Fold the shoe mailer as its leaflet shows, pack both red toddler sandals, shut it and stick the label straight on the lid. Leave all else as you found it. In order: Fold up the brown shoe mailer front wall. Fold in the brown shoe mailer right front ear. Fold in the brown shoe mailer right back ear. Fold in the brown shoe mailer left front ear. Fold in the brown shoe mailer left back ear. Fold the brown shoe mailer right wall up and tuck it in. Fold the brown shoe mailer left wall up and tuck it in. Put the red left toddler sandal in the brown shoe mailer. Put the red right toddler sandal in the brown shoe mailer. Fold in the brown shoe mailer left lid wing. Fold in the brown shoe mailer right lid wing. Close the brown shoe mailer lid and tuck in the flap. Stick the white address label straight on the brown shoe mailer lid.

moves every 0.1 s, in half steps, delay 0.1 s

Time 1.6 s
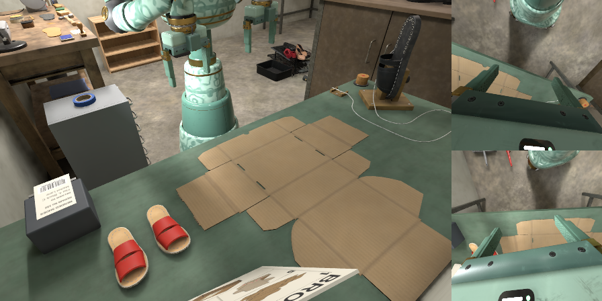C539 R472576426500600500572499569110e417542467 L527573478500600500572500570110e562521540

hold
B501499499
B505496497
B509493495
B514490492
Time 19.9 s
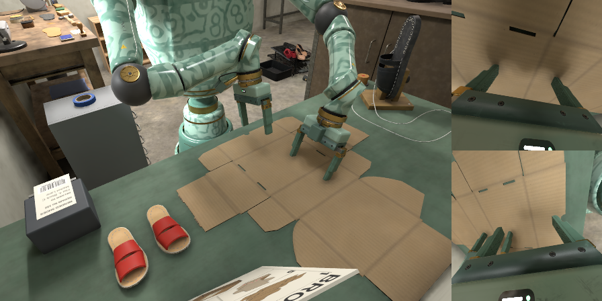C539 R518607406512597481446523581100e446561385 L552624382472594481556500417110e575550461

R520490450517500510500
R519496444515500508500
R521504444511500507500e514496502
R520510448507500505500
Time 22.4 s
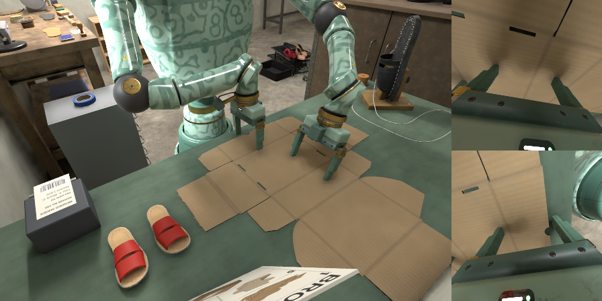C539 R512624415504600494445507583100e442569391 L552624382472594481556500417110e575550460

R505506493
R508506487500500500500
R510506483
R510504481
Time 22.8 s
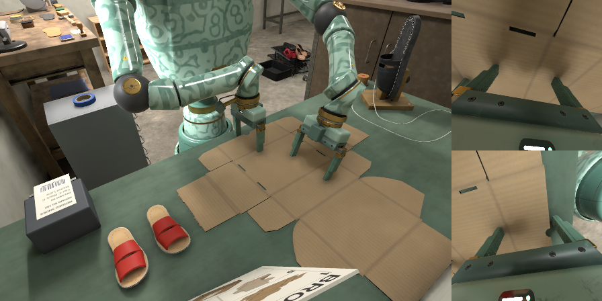C539 R513625414503600496444505583101e443569391 L552624382472594481556500417110e575550460

R510504485
R508504487
hold
hold
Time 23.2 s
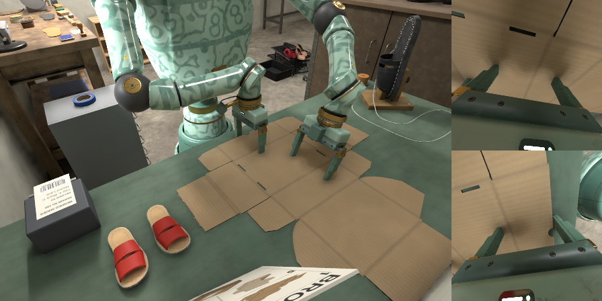C539 R513625413503600497444504582102e443569391 L552624382472594481556500417110e575550460

R508500487
R510496487492502497500
R510488487489502493500
R509480489485502490500
R509474489480502486500
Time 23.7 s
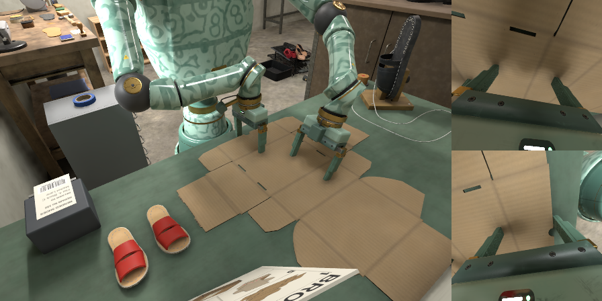C539 R513624413504600495444507582102e443568391 L552624382472594481556500417110e575550460

R510468487474502483500
R510462487470502480500
R512456485468500478500
R514456482474500481500
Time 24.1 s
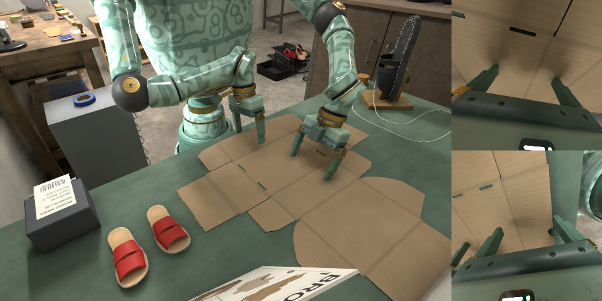C539 R513618413514597479445525580102e442568390 L552624382472594481556500417110e575550460

R517460478483502488500
R515470478502502500500
R517474474519502512500
R520482468526500517500
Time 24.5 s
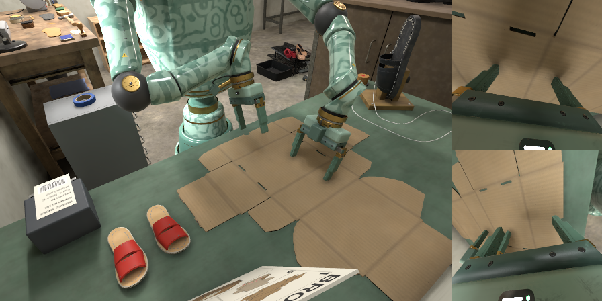C539 R516609409520593469448537577100e443566388 L552624382472594480556500417110e575550460

R524486465526500517500
R523488456523500513500
R520490450519500510500
R518498446515500508500
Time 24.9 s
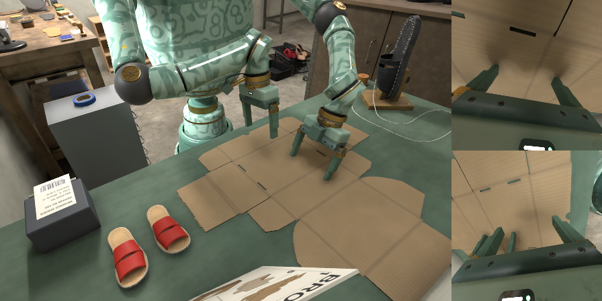C539 R521606401509599487445515582100e448560385 L552624382472594480556500417110e575550460

R521504444511500507500
R520510446507500505500
R520514450504500502500
R521520458
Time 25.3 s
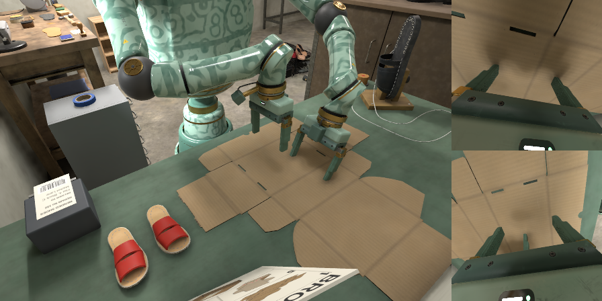C539 R525607390503600497444504583100e452557384 L552624382472594481556500417110e575550460

R520524468
R515522478
R510518483
R505510491
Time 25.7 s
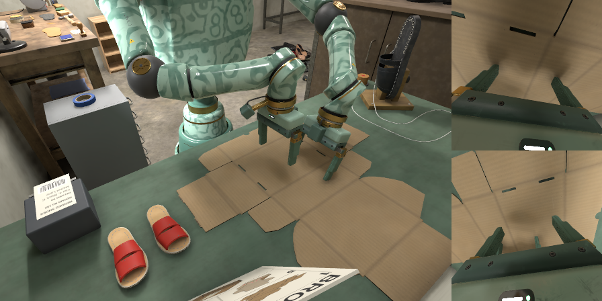C539 R529611382502600497444504583100e456557386 L552624382472594481556500417110e575550460

hold
hold
hold
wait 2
R502502496
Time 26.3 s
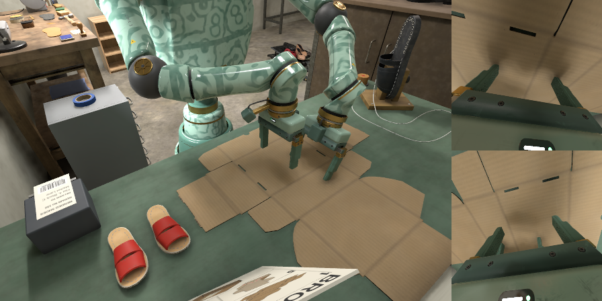C539 R530612381502600497444504583100e456557386 L552624382472594481556500417110e575550460

hold
hold
hold
R479504538502500500460
R457506576502500502460e459528503
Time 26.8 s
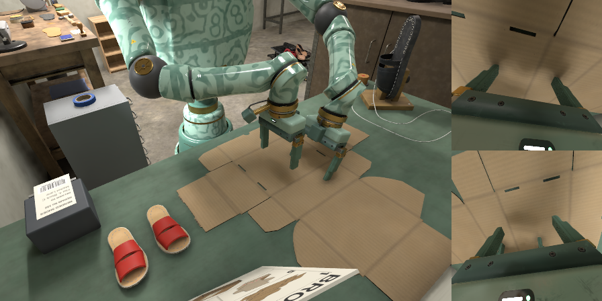C539 R530612381502600497444504583100e456557386 L552624382472594481556500417110e575550460

R447508589502500502460
R447508589502500502460
R447508589502500502460
R447508590504500502480
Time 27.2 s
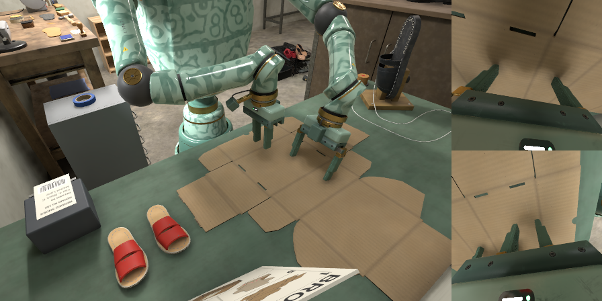C539 R519613399502600497444503583020e447563387 L552624382472594481556500417110e575550460

R447508590
R448514587504500502500e480522516
R457538572e479534528
R468560553502500502500e478538536
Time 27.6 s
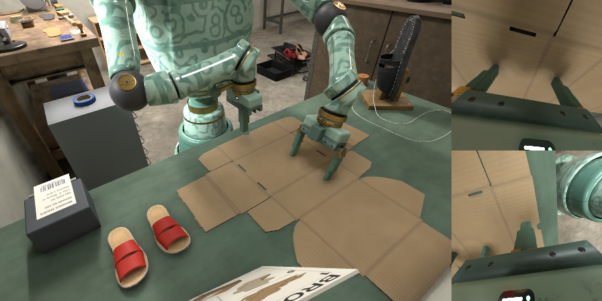C539 R508615419501600499444501583000e441567389 L552624382472594481556500417110e575550460

R483550526e485528526
R495528505
R502514496
R503510494
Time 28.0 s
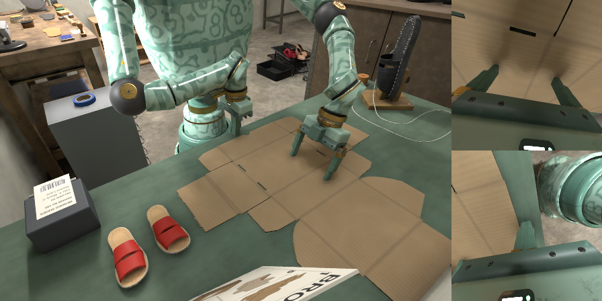C539 R503625426500600500444500583000e438573394 L552624382472594481556500417110e575550460

R505506495
R507506489
R510506485
R512506483
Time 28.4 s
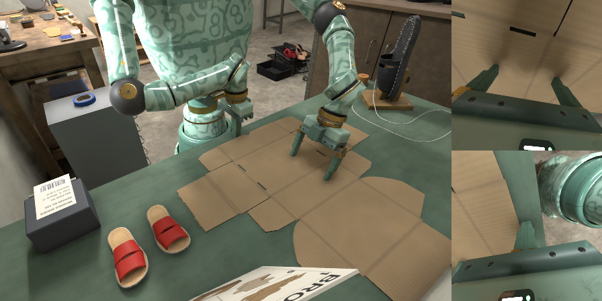C539 R504625426500600500444500583000e438572394 L552624382472594481556500417110e575550460

hold
R508506487
hold
hold
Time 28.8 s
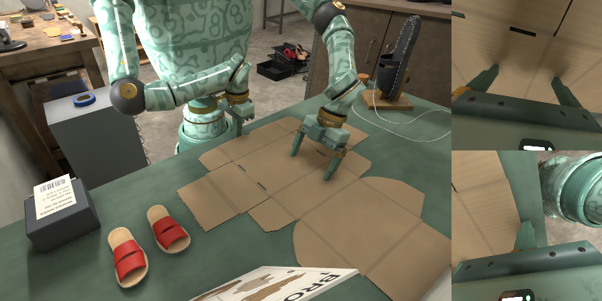C539 R504625425500600501444499583000e438572394 L552624382472594481556500417110e575550460

R507502489
R507498489
R507490489493500495500
R509482489487500492500
R510476485483500488500
R512470483480500486500
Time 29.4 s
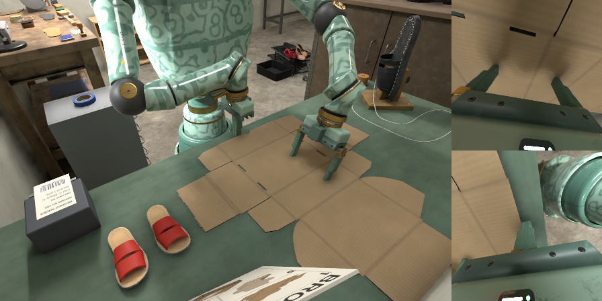C539 R504624425501600497444503583000e439572393 L552624382472594481556500417110e575550460

R514466482476500485500
R517462478476500483500
R519466474480500486500
R519472474485500490500
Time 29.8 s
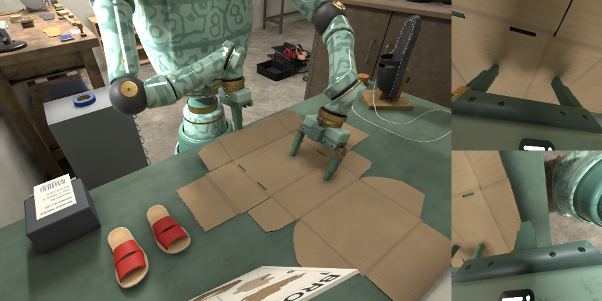C539 R505617423511598483445521581000e439571392 L552624382472594481556500417110e575550460

R517482478491500493500
R512492483
hold
R509502489
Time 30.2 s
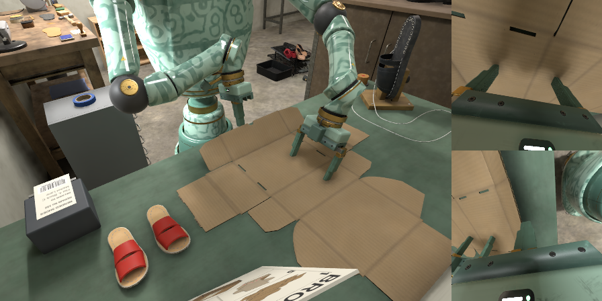C539 R507612420516596477446528580000e440569391 L552624382472594481556500417110e575550460

hold
hold
R514492480496500498500
R522482468
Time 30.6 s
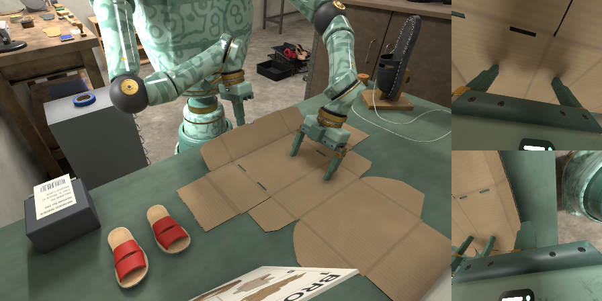C539 R507612420516596477446528580000e440569391 L552624382472594481556500417110e575550460

R525482459
R523486458502500500500
R521488456507500505500
R519492454511500507500
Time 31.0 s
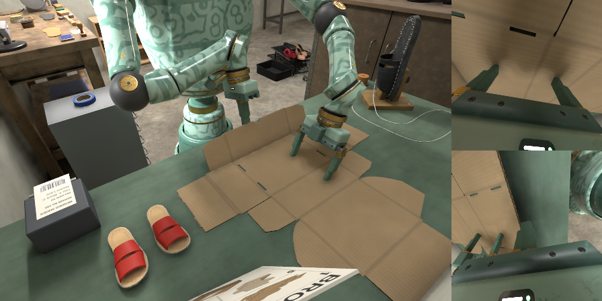C539 R511608414516596476446529580000e442566388 L552624382472594480556500417110e575550460

R520496452517500512500
R518502450520500514500
R520506448521500512500
R520510452519502512500
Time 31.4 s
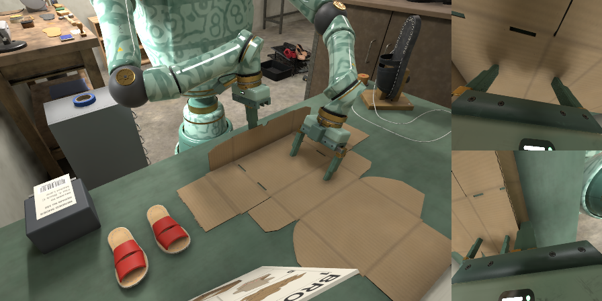C539 R516608405508599488444514582000e444562385 L552624382472594480556500417110e575550460

R521516458513502510500e519500506
R519520462509500505500
R516520470504500502500
R511520475
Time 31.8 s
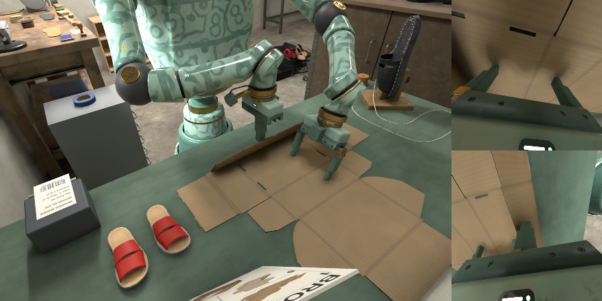C539 R520611397501600500444500583000e448561386 L552624382472594480556500417110e575550460

R508512485
R503506490
hold
hold
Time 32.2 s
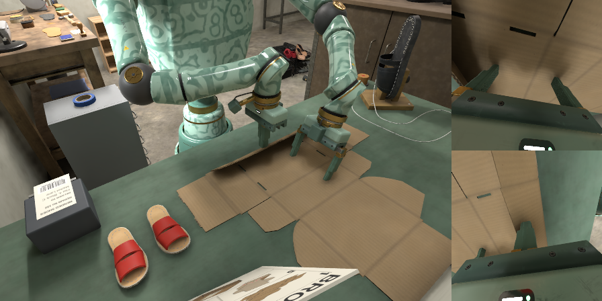C539 R521613394500600500444500583000e449562387 L552624382472594480556500417110e575550460

hold
hold
R489486511492500497500
R476470529487500492500
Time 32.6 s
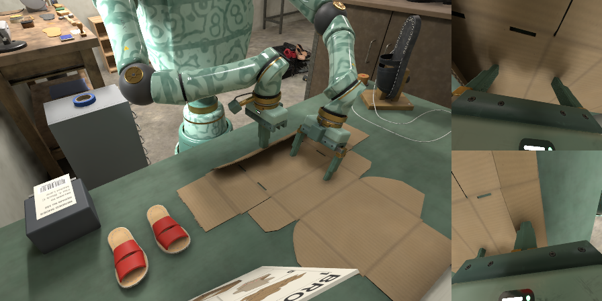C539 R522613394500600500444500583000e449562387 L552624382472594480556500417110e575550460

R473470545483500488500
R470478553481500488500
R458488551481500488500
R447496544483500490500e459516503
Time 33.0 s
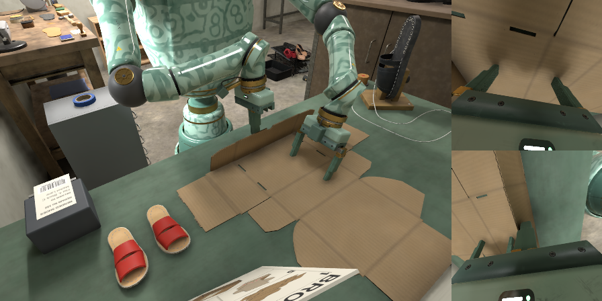C539 R515607404508599488445515582000e443562385 L552624382472594481556500417110e575550460

R440488535489500495500
R441474521496500498500
R455472493
R468476462502502502540
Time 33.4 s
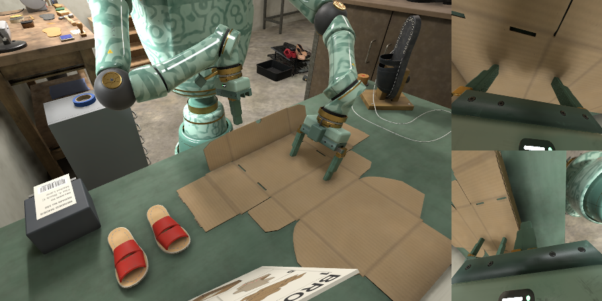C539 R503604411514597479446525580000e435562384 L552624382472594481556500417110e575550460

R474482443502500502540
R477490439500500500540
R478496445500500500540
R481498456500500502540
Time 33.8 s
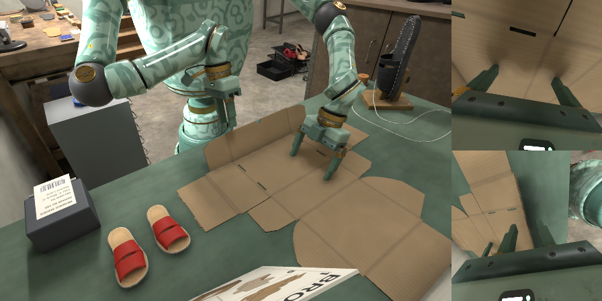C539 R497600401514597480446525581040e425558380 L552624382472594481556500417110e575550460

R487500470500500500531
R496500485500500500500
R499500494
hold
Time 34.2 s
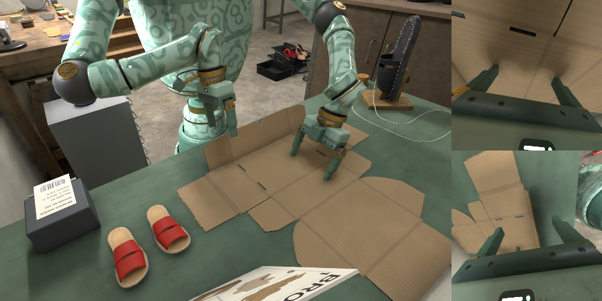C539 R494599395514597480446524580100e419556380 L552624382472594481556500417110e575550460

hold
R490538469
R481574437
R486590428
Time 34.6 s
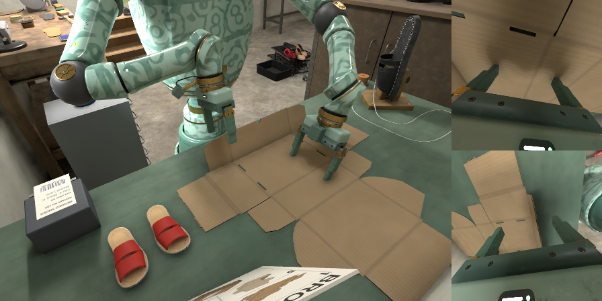C539 R492605390513597480446524581100e417557381 L552624382472594480556500417110e575550460

R500584432
R511552439
R518512448
R525490457
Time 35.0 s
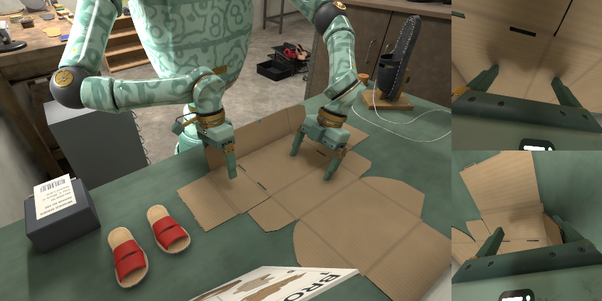C539 R493619376513597480446524581100e413561384 L552624382472594481556500417110e575550460

R534484464
R546484469
R555484478
R563488493
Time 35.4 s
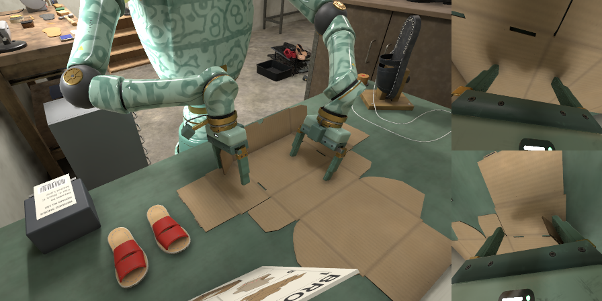C539 R501615369513597480446524580100e420559382 L552624382472594481556500417110e575550460

R568494508
R564500524
R556506537
R543512547
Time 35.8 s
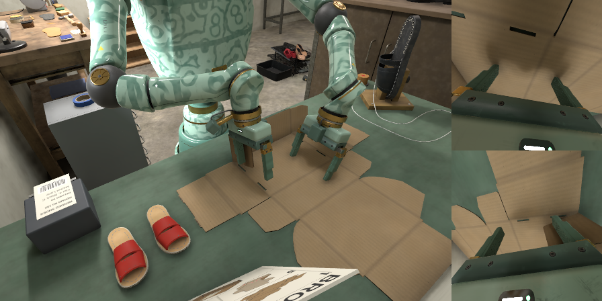C539 R515614372513597480446524580100e434560382 L552624382472594481556500417110e575550460

R530516556
R514518554
R502516549
R498510532
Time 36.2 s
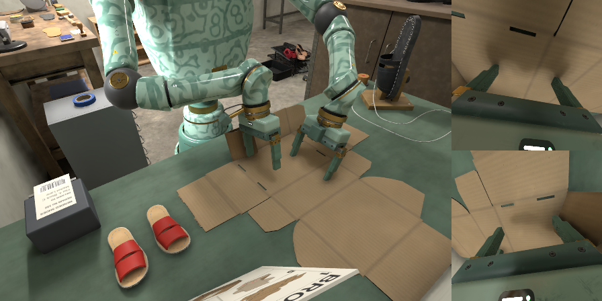C539 R520618384514597479446525580100e441563386 L552624382472594481556500417110e575550460

R499504508
R501494474
R499486441
R484482430
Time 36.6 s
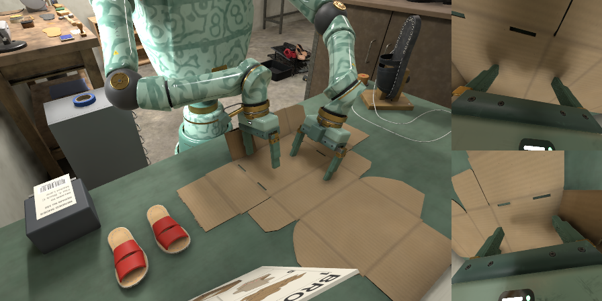C539 R520617383514597479446525580100e441564386 L552624382472594480556500417110e575550460

R467484434
R450490448
R445496457502506500460
R461504455506536499460
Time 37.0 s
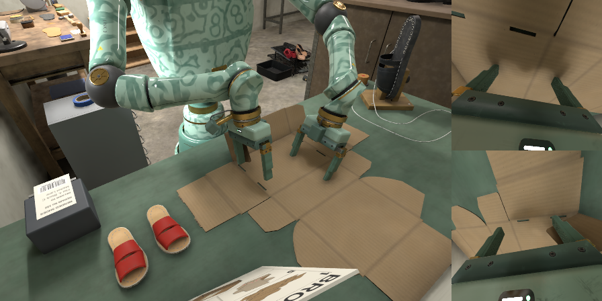C539 R512614370514597480446524581100e433560382 L552624382472594481556500417110e575550460

R482508450512568497460
R494510447514582498460
R496510447514584498460
R494510447512586497460
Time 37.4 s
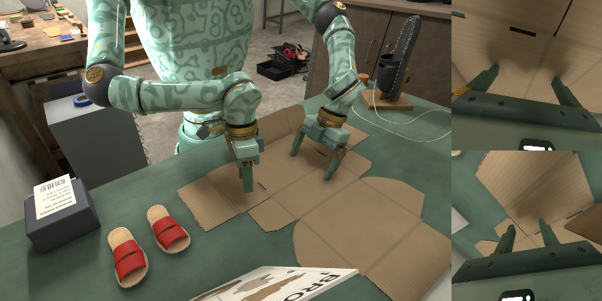C539 R508616359506599484493516598033e432559381 L552624382472594481556500417110e575550460

R494510447512586497480
R496508449515584496500
R498512449513582495500
R499526454512576497500
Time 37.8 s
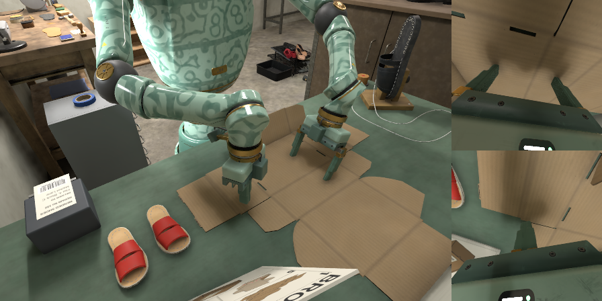C539 R506618348500600494555505583000e440557381 L552624382472594481556500417110e575550460

R500536462510566499500
R501532478504538498500
R501520492500512498500
R502514498
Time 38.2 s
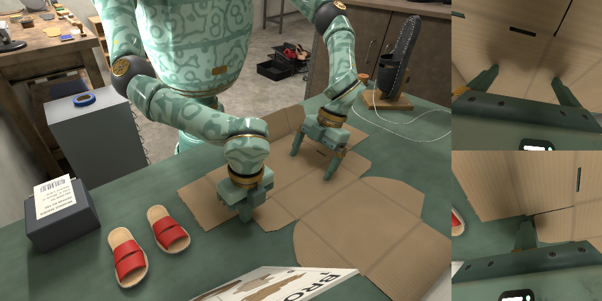C539 R506624341500600500583500556000e448555382 L552624382472594481556500417110e575550460

R504512500
R508506503
R509502505
R512502503
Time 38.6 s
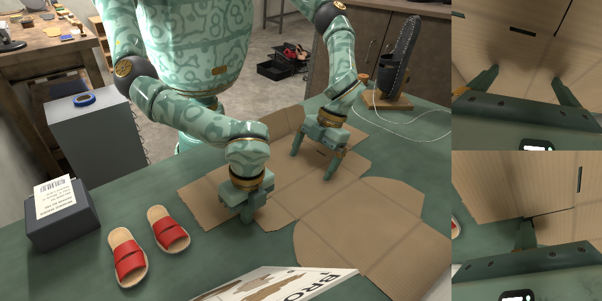C539 R507626342500600500583500556000e449556383 L552624382472594481556500417110e575550460

R510502503
hold
hold
R502502498
R498502496
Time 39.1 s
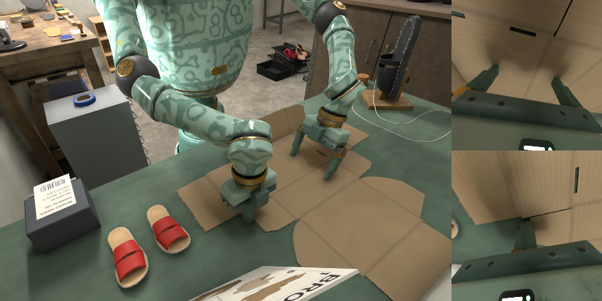C539 R508626342500600500583500556000e450556383 L552624382472594481556500417110e575550460

R496504496
R498504498
R502504500
R506506503
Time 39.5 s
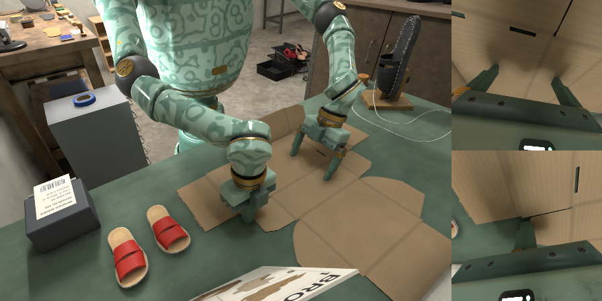C539 R508626342501600500583500556000e450556383 L552624382472594480556500417110e575550460

R508506503
hold
hold
R508502503
R509498505
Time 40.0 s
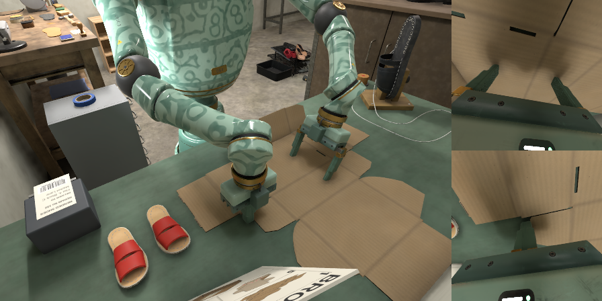C539 R508626342500600500583500556000e451556383 L552624382472594481556500417110e575550460

R509490505
R511480505
R513472508
R517468510
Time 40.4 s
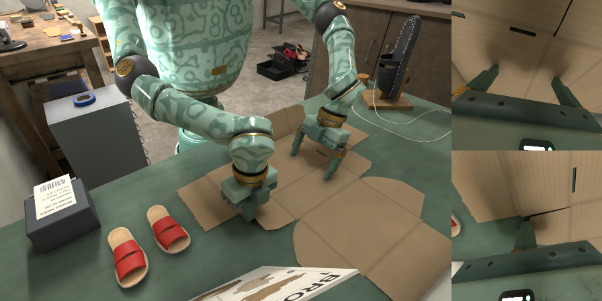C539 R508624342499600499583501556000e450556383 L552624382472594481556500417110e575550460

R525464513500498498500
R532460518498498496500
R541460525495500491500
R551468530493500491500
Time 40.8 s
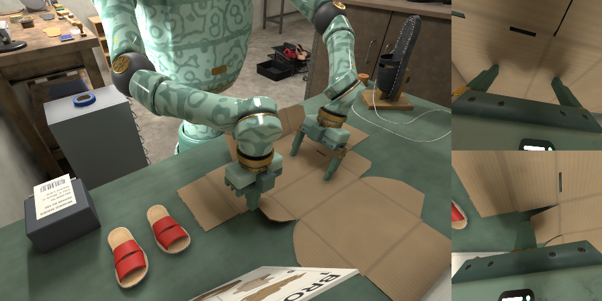C539 R511615344499600498583502556000e449554381 L552624382472594481556500417110e575550460

R558482537493498491500
R562494539491500491500
R558504537489500491500
R556520537489500491500 L498520504
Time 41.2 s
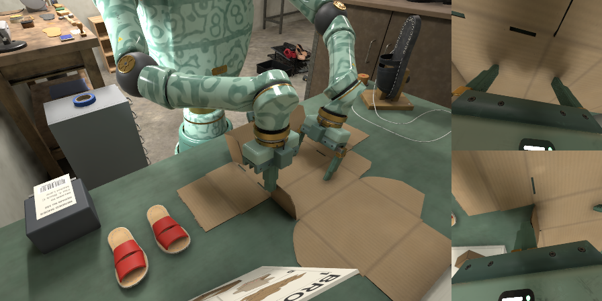C539 R522610352505600491583501556000e452554383 L552624382471594480556500417110e575550460

R549534532489500491500
R537544524491500493500
R526544515491500493500
R517538510493500495500
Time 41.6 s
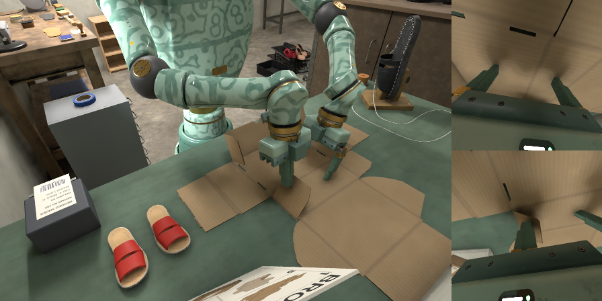C539 R533616359511598483583500556000e457558387 L552624382472594480556500417110e575550460

R509528505
R504520504
R492510515
R478502532
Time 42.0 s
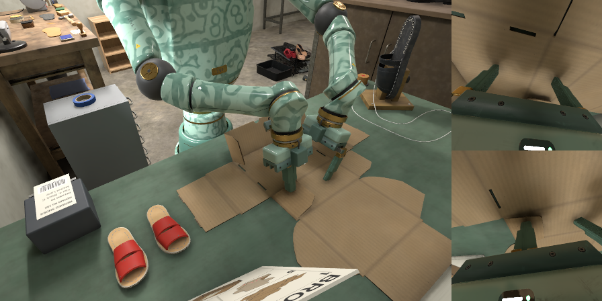C539 R535622361513597480583500556000e458561390 L552624382472594480556500417110e575550460

R469500545
R463502554504500502540 L499514506500500500490
R469502557517500512540 L510488517500500496500
R481500562532500522540 L528464535501498488500
